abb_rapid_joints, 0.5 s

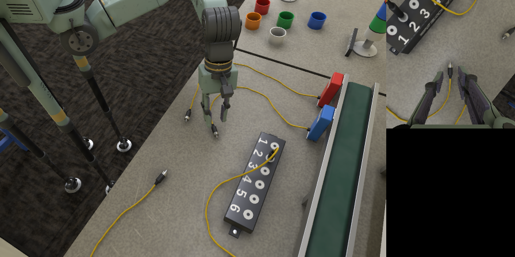R joints -31 103 75 105 71 86 -3, 660 -245 64, 2 -25 -97, -96 -27 5, 32. Torso joints 571. Camera 633 -666 634, -5 55 -83, 100 6 -1
MoveAbsJ [-31.4,102.7,75.3,105.2,71.5,85.8,-3.1], vmax, fine, tool0;
g_MoveTo 32.0;
Set_torso [570.6];

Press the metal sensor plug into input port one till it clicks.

MoveAbsJ [-31.9,101.9,75.3,105.2,71.1,85.3,-3.2], vmax, fine, tool0;
